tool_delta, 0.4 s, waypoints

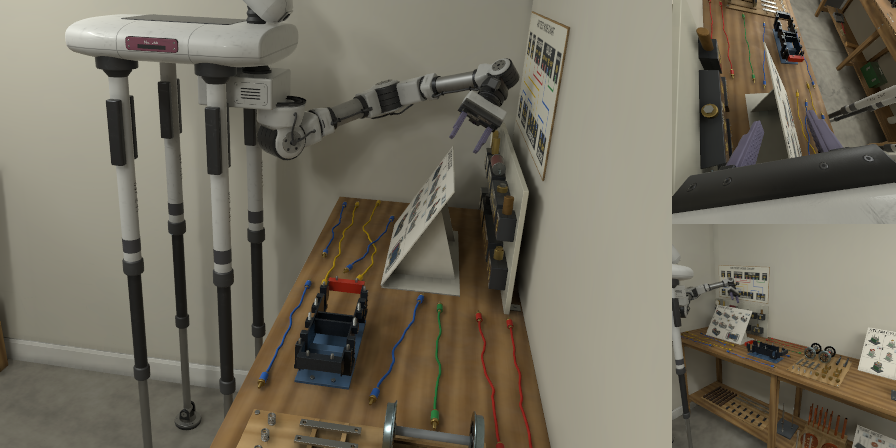R 345 386 1567, -48 68 -55, -87 -46 19, 60. Base. Camera 717, 1 37 93, 100 -4 0

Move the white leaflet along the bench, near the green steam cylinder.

R490489499500502493500 B500501500
